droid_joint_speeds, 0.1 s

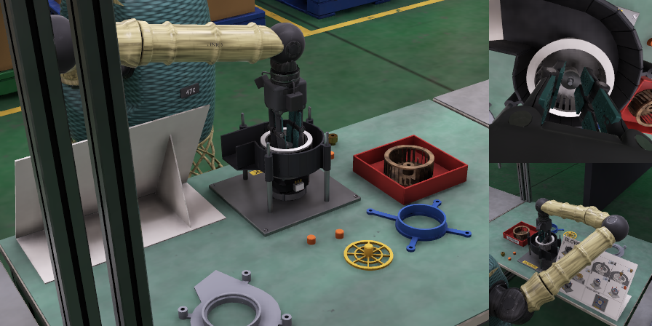R joints 121 35 70 115 -67 -79 -93, 623 -45 144, 0 0 -100, 22 98 0, 26. Torso joints 507. Base. Camera 1816 -1129 987, -68 55 -49, 65 76 -4

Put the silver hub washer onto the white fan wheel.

[0.00, 0.00, 0.00, 0.00, 0.00, 0.00, 0.00, 0.61, 0.000, 0.000, 0.000, 0.00]
